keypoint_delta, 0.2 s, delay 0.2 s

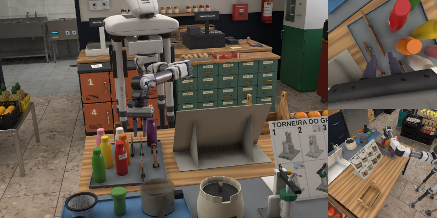R -131 626 1494, -5 95 -30, -98 1 17, 29. Base. Camera 776, -1 33 95, 100 4 0

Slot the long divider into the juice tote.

R500547438513497503521497481 B500500500
